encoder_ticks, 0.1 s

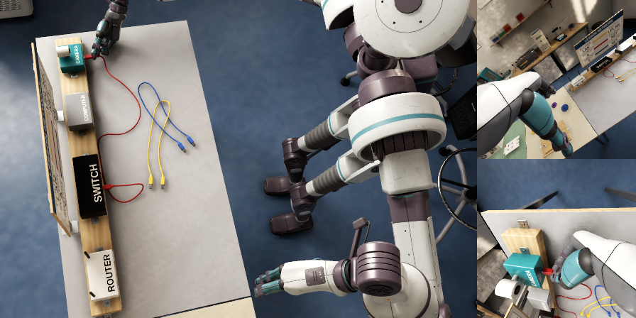R joints 58 47 -46 58 112 -60 103, 830 -389 50, 49 87 -6, -7 -3 -100, 0, tips 21 47 153, 25 68 155, 9 54 80. L joints 0 69 68 129 88 -108 21, 372 534 527, 0 0 -100, -100 0 0, 119, tips 21 14 152, 30 -130 154, 6 -130 154. Torso joints 524. Base. Camera 662 675 1711, -16 -35 -92, -98 13 12
2702,2586,1526,2708,3320,1365,3215,0,21,47,153,25,68,155,9,54,80,2053,2831,2820,3519,3054,822,2282,119,21,14,152,30,-130,154,6,-130,154,524,0,0,2048

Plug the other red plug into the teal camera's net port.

2713,2574,1526,2691,3317,1363,3210,0,26,78,139,32,34,138,9,55,79,2052,2832,2817,3517,3052,824,2281,119,21,14,152,30,-130,154,6,-130,154,525,0,0,2048
